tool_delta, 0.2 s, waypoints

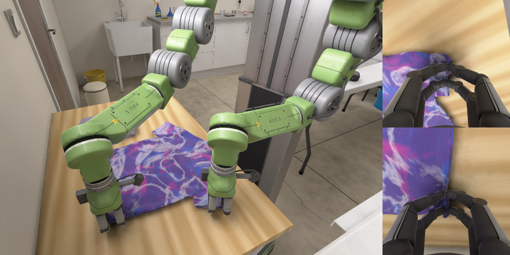R -195 502 312, -2 100 4, 40 4 -92, 0, tips 19 -9 143, 18 7 142, -18 8 142, -18 -8 142. L 79 502 356, 0 100 4, -7 4 -100, 0, tips 19 9 143, 18 -4 141, -18 -5 141, -18 5 141. Base. Camera 518, 1 57 82, 100 -1 0

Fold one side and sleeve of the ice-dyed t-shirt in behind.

R500499500t500504500i500494498m500493499r500507499 L500499500t500497501i500501501m500503501r500497501 B500500500
